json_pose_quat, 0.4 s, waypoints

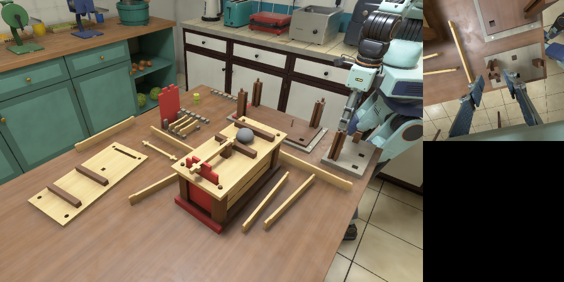R 314 406 179, 0 0 -100, -50 -87 0, 46. Base. Camera 635 1175 625, 12 -79 -60, -99 -15 0
{"arm": {"position": [0.314, 0.406, 0.179], "rotation": [0.001, -0.966, 0.259, -0.002], "gripper": 0.046}, "base": [0.000, 0.000, 0.000]}

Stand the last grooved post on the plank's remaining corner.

{"arm": {"position": [0.313, 0.406, 0.127], "rotation": [0.002, -0.965, 0.263, 0.000]}}
